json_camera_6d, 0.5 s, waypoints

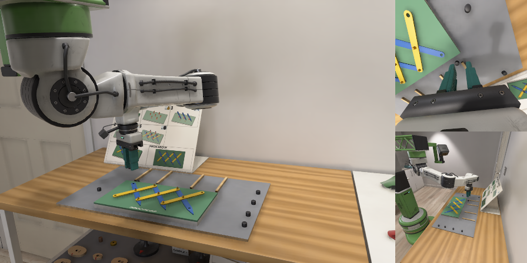R -235 120 1110, 4 97 24, -71 -15 69, 25. Base. Camera 461, -4 -97 -25
{"arm": {"position": [-0.235, 0.120, 1.110], "rotation": [-0.703, 0.199, -0.683, -0.710, -0.146, 0.689], "gripper": 0.025}, "base": [0.000, 0.000, 0.000]}

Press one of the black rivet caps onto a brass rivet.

{"arm": {"position": [-0.275, 0.103, 1.253], "rotation": [-0.381, 0.245, -0.891, -0.924, -0.062, 0.378], "gripper": 0.025}, "base": [0.000, 0.000, 0.000]}
